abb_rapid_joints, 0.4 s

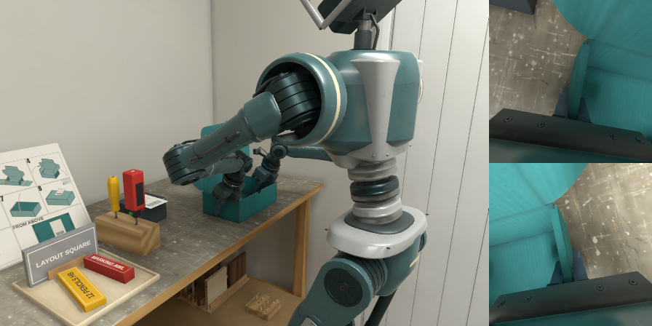R joints 26 34 -43 96 28 -70 33, 518 -197 25, 46 7 -89, 14 -99 -1, 10. L joints 58 17 -92 90 32 -78 90, 480 36 24, 44 7 -90, 15 -99 0, 9. Torso joints 441. Base. Camera -367 804 507, 66 -70 -27, -73 -69 0
T_ROB_R: MoveAbsJ [26.3,33.7,-43.2,96.0,27.8,-69.6,33.0], vmax, fine, tool0;
T_ROB_R: g_MoveTo 10.0;
T_ROB_L: MoveAbsJ [57.8,17.3,-91.9,90.3,31.9,-78.4,90.3], vmax, fine, tool0;
T_ROB_L: g_MoveTo 9.0;
Set_torso [440.9];
Set_base [0.0,0.0,0.0];

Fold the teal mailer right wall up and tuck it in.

T_ROB_R: MoveAbsJ [25.1,33.2,-43.7,93.7,26.7,-66.5,32.9], vmax, fine, tool0;
T_ROB_R: g_MoveTo 9.4;
T_ROB_L: MoveAbsJ [57.8,17.5,-92.6,90.9,29.7,-78.2,90.8], vmax, fine, tool0;
T_ROB_L: g_MoveTo 0.0;
Set_torso [439.6];
Set_base [0.1,0.0,0.0];
